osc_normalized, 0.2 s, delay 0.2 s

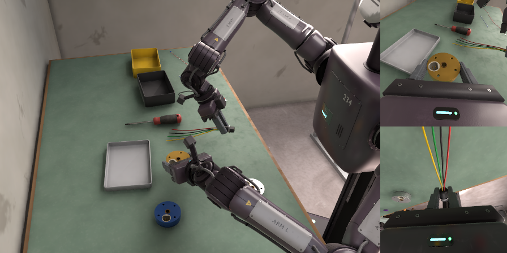R 399 -168 75, -46 20 -86, -40 -91 0, 19. L 568 -37 77, 27 -83 -48, -95 -31 0, 72. Camera 667 704 815, -14 -76 -63, -99 16 1

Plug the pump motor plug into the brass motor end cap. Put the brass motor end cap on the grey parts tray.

[0.011, -0.006, 0.017, 0.023, -0.030, 0.008, 1.00, -0.011, -0.014, 0.008, 0.011, 0.019, 0.006, -0.12]
